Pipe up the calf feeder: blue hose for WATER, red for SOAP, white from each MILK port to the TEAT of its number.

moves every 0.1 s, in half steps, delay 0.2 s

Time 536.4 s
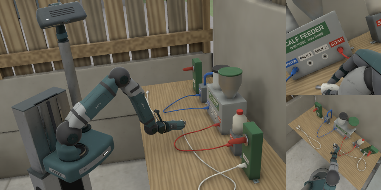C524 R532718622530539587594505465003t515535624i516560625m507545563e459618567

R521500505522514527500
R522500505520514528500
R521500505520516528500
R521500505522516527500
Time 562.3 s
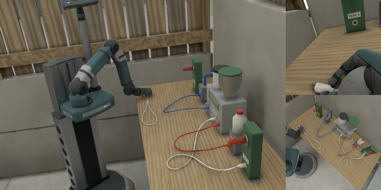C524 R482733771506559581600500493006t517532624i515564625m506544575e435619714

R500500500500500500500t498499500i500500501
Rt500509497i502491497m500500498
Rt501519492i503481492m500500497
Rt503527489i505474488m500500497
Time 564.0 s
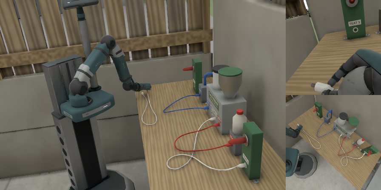C524 R482721770506559581600500493002t516535624i516560625m507544563e429609708

hold
hold
hold
R523500484502508504500
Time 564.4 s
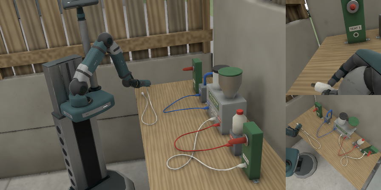C524 R482717770506559581600500493002t516535624i516560625m507544563e428606707

R549500465504516509500
R567500447504522512500
R578498437504526513500
R583498428506528513500
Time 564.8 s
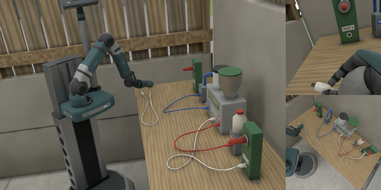C524 R491717764511558581598506483002t516535624i516560625m507544563e431606703

R582500422508528512500t502513495i502487495m500501500
R580500418508530512500t503516494i503484494
R574498415508530512500t503519492i503482493
R570498412508528512500t503521491i504480491
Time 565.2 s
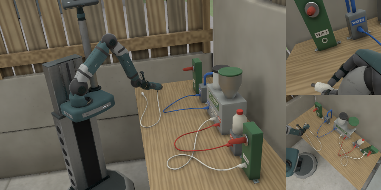C524 R511717746524554581590518461002t517536624i516560625m507545563e436607696

R569500408508528512500t502519492i503481492
R565500406508528512500t502520492i504479492
R561498403507528510500t502523490i504477490
R558498400509528509500t502524489i504476489
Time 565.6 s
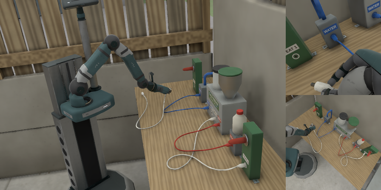C524 R524717730535552578580527446002t518536623i516560625m507545563e441607688

R553498400509528509500t502522491i503478491
R550500397509528509500t502520492i504480492
R547500397509528509500t501516494i500482493
R541500393509528509500t503514495i497484493
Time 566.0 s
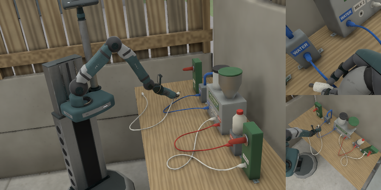C524 R538716706549550572562538432001t516537623i521560625m507545563e444608679

R536500393511528508500t504510497i499488496
R534498392510528506500i502489496
R530498389510528506500
R526498389510528506500t501510497i501491497
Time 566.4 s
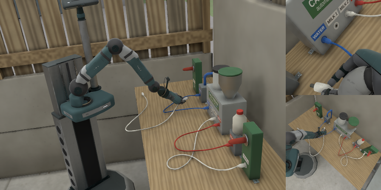C524 R545716687559548565547545424002t518536624i516560625m507545563e447609670

R521500389510528506500
R518500391510528506500
R519502395510526506500
R528510413507522505500
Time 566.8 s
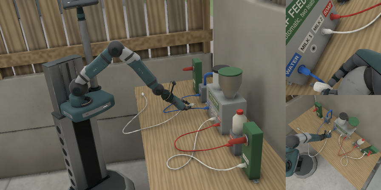C524 R551716663569546555528553420002t518535624i516560625m507545563e448611661

R537518435505516502500t501511497i502489497
R542524464503508501500
R543524488t500511496
R528514497t500512496i501488496
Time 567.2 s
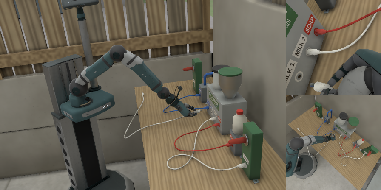C524 R558720650574546549517558420002t518536624i516560625m507545563e452617656

hold
hold
hold
R500500500
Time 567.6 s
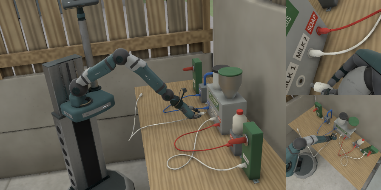C524 R562721649574546549518558420002t517536624i516560625m507545563e454620655

hold
hold
hold
hold
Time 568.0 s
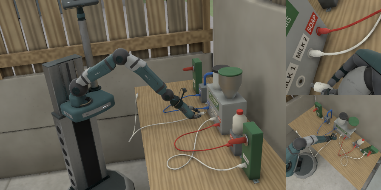C524 R562721649574546549518558420002t517536624i516560625m507545563e454620655

hold
hold
hold
hold
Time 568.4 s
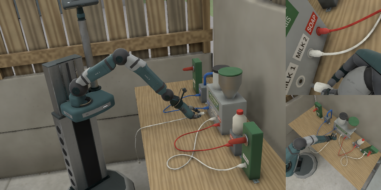C524 R562721649574546549518558420002t517536624i516560625m507545563e454620655

R516504501503502501500t501513496i503486495
R530508503505504502500t501514496i503485495
R533510504t501514495
R526504503
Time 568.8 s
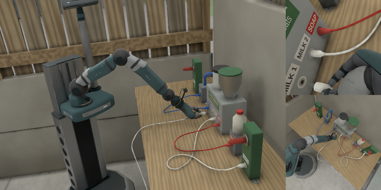C524 R565722650574545549516559421002t517536624i516560625m507545563e456623656

R514500502502500499500t501515495
R504498500i502485494
hold
hold
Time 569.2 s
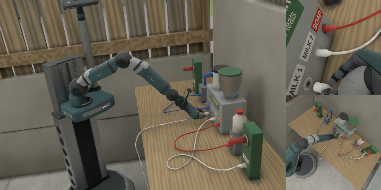C524 R569723650575545549516560422001t517536624i517560625m507545563e457626656

R500500500500500500500
hold
hold
R502500499503504501500
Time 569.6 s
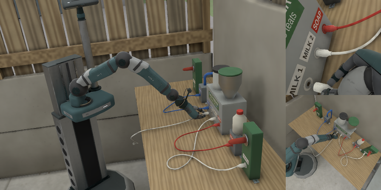C524 R569723650575545549516560421001t517536624i517560625m507545563e457626656

R506500499507506501500
R509500500
R510500502
R510500502
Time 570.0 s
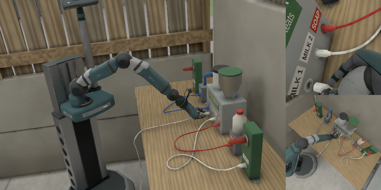C524 R570723650576544548513562423002t517536624i517559625m507545563e458627656

R507500501
R504500500
hold
Rt503519493i502482493
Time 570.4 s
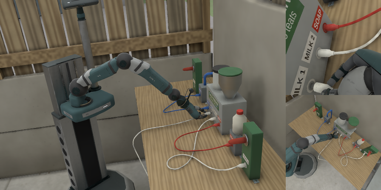C524 R571723650576544548513562423002t517536624i517560625m507545563e458628656

Rt504522491i503479491
R501498502t504525489i504476490
Rt504527488i504475489
Rt504529486i504471486
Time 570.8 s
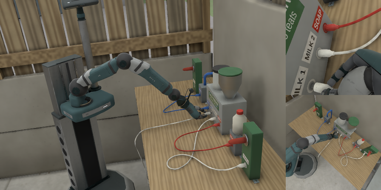C524 R571723650576544549513562423001t517537624i516559625m507545563e458628656

R503500501t504531484i506469484
R505498502
R508496503i506469484
R511496504
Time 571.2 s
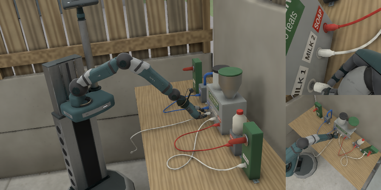C524 R572723650576544549513562423000t518538624i516559625m507545563e458628656

R511496504
R512498505
R513498505
R512498505
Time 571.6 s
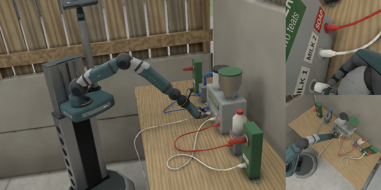C524 R572722650576544549513563423000t518538624i516560625m507545563e459628656

hold
hold
hold
hold
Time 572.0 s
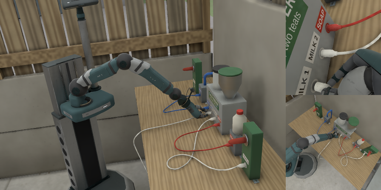C524 R573722651575544549513563423000t518538624i516560625m507545563e459628656

hold
hold
hold
hold
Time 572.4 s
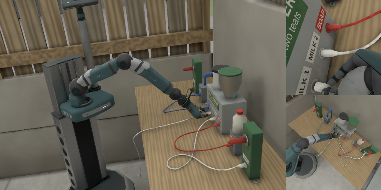C524 R573722651575544549513563423000t518538624i516560625m507545563e459628656

hold
R508500503
R510500502t504536480i509463478
R513500503t504537478i509461476
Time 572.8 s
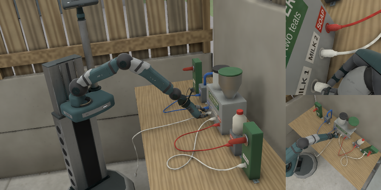C524 R573722650575544549513563423000t518538624i516559625m507545563e459628656

R516498505t504538478
R519496506
R522496509t504538477
R528496511
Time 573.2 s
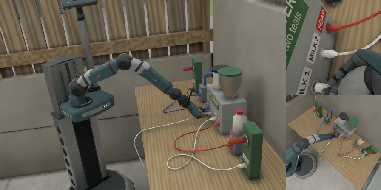C524 R573722650575544549513563423000t517538623i516560625m507545563e459629656

R529494513499498498500
R526496512
hold
Rt505531481
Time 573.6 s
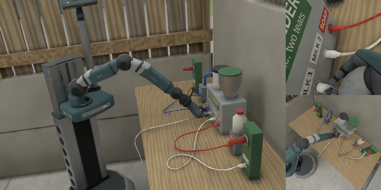C524 R576721650575544549513563423000t515544621i516558625m507545563e459630656

hold
hold
R508506512
R505508511
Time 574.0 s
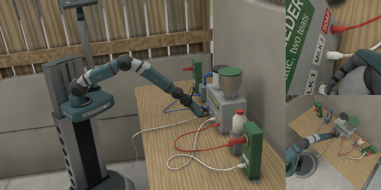C524 R576721650575544549513563423000t516544621i516558625m507545563e460630656

R502512508
R499514507502500499500
R496516506
R496516504501500502500
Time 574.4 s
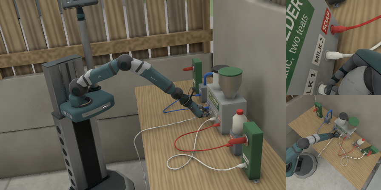C524 R576721650576543549514562423000t516544621i516557625m507545563e459630656

hold
hold
hold
R496514506
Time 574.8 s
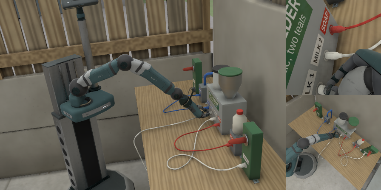C524 R576721650576543548514563423000t517543622i517557624m507545563e459630656

hold
hold
hold
hold
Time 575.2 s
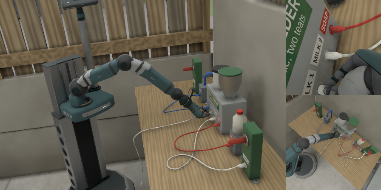C524 R576721650576543548514562423000t517543622i517557624m507545563e459630656

hold
hold
hold
R496514506
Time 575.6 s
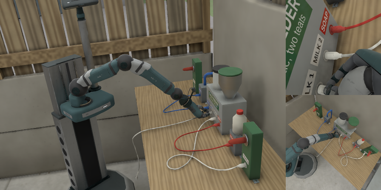C524 R576721650576543548514563423000t517543622i517557624m507545563e459630656

hold
hold
hold
hold
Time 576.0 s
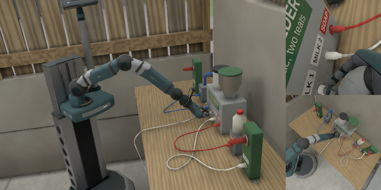C524 R576721650576543548514563423000t517543622i517557624m507545563e459630656

hold
hold
hold
hold
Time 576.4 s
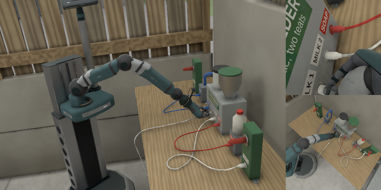C524 R576721650576543548514563423000t517543622i517557624m507545563e459630656

hold
hold
hold
hold
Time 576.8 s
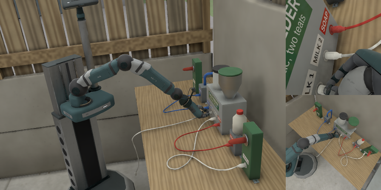C524 R576721650576543548514563423000t517543622i517557624m507545563e459630656

hold
hold
hold
hold
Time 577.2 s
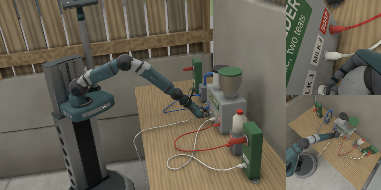C524 R576721650576543548514563423000t517543622i517557624m507545563e459630656

hold
hold
hold
hold
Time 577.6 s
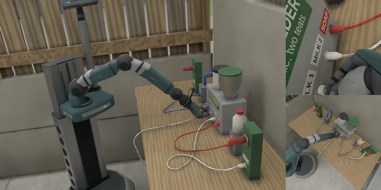C524 R576721650576543548514563423000t517543622i517557624m507545563e459630656

hold
hold
hold
hold
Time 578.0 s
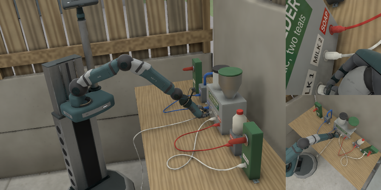C524 R576721650576543548514563423000t517543622i517557624m507545563e459630656

hold
hold
hold
hold
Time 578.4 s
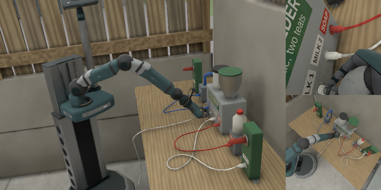C524 R576721650576543548514563423000t517543622i517557624m507545563e459630656

hold
hold
hold
hold
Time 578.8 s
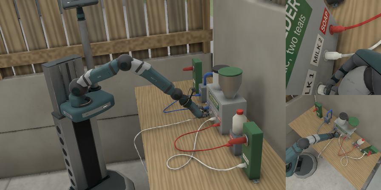C524 R576721650576543548514563423000t517543622i517557624m507545563e459630656

hold
hold
hold
hold
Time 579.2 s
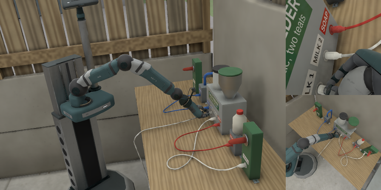C524 R576721650576543548514563423000t517543622i517557624m507545563e459630656

hold
hold
hold
hold
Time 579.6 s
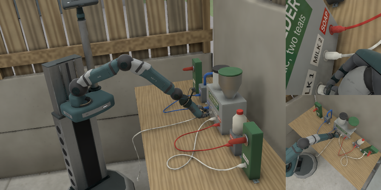C524 R576721650576543548514563423000t517543622i517557624m507545563e459630656

hold
hold
hold
hold
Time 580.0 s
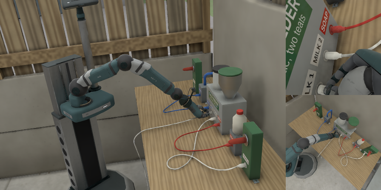C524 R576721650576543548514563423000t517543622i517557624m507545563e459630656

hold
hold
hold
hold
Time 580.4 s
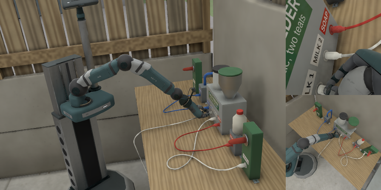C524 R576721650576543548514563423000t517543622i517557624m507545563e459630656

hold
hold
hold
hold
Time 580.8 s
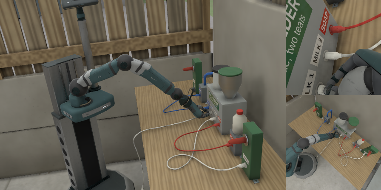C524 R576721650576543548514563423000t517543622i517557624m507545563e459630656

hold
hold
hold
hold
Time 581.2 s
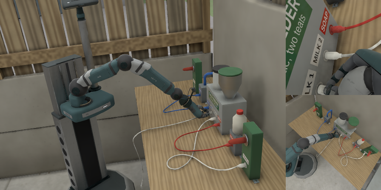C524 R576721650576543548514563423000t517543622i517557624m507545563e459630656

hold
hold
hold
hold
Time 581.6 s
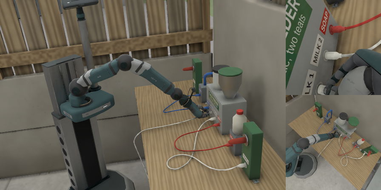C524 R576721650576543548514563423000t517543622i517557624m507545563e459630656

hold
hold
hold
hold
